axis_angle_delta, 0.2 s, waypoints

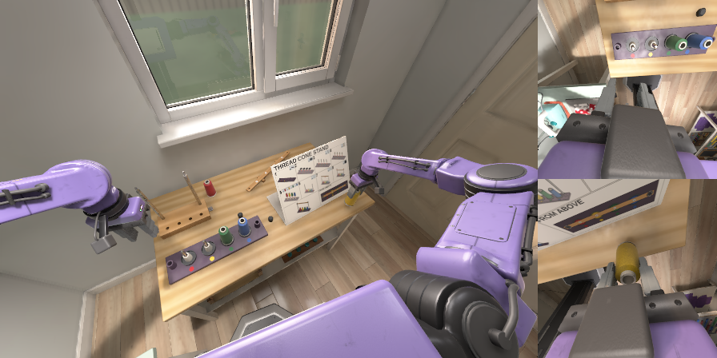R 465 -552 118, 0 0 -100, 7 -100 0, 41. L 421 227 330, 0 0 -100, -9 -100 0, 40. Base. Camera 125 -25 782, 62 -20 -76, -31 -95 0

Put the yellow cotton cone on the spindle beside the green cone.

right position: -0.5 3.0 6.3; rotation: 0.17 0.97 0.19 0.2; gripper: 3.6
left position: -0.1 0.0 0.0; rotation: -0.32 -0.95 -0.02 0.1
base: 0.0 0.0 0.0
